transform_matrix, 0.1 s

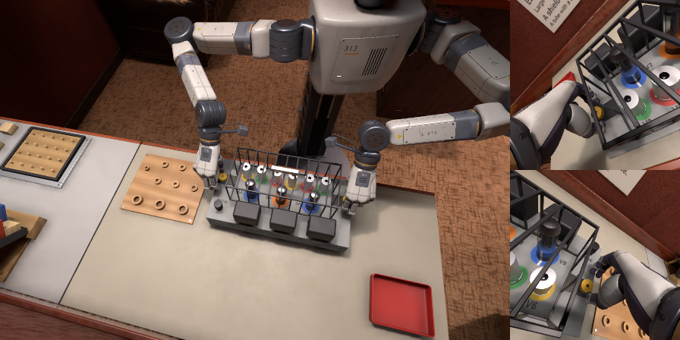R 386 -460 83, 3 9 -100, 94 -35 0, 37, tips 14 20 124, 24 73 126, 6 72 125, -10 40 66, -21 39 60. L 484 -61 84, -1 4 -100, -96 27 2, 36, tips 15 -21 125, 24 -72 125, 6 -73 125, -10 -40 64, -22 -40 57. Base. Camera 779 -325 854, -48 -2 -88, 4 100 -4
right matrix: 0.349 0.937 0.031 0.386 0.933 -0.350 0.085 -0.460 0.091 -0.001 -0.996 0.083; gripper: 0.037; thumb: 0.014 0.020 0.124; index: 0.024 0.073 0.126; middle: 0.006 0.072 0.125; ring: -0.010 0.040 0.066; little: -0.021 0.039 0.060
left matrix: -0.267 -0.964 -0.009 0.484 -0.963 0.266 0.041 -0.061 -0.037 0.019 -0.999 0.084; gripper: 0.036; thumb: 0.015 -0.021 0.125; index: 0.024 -0.072 0.125; middle: 0.006 -0.073 0.125; ring: -0.010 -0.040 0.064; little: -0.022 -0.040 0.057
base: 0.000 0.000 0.000

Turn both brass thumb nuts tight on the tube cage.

right matrix: 0.351 0.936 0.035 0.389 0.932 -0.352 0.087 -0.459 0.094 0.002 -0.996 0.083; gripper: 0.023; thumb: 0.020 0.031 0.122; index: 0.024 0.072 0.125; little: -0.021 0.039 0.059
left matrix: -0.043 -0.999 -0.018 0.487 -0.998 0.043 0.038 -0.062 -0.037 0.019 -0.999 0.084; thumb: 0.015 -0.022 0.125; ring: -0.010 -0.040 0.066; little: -0.021 -0.040 0.058
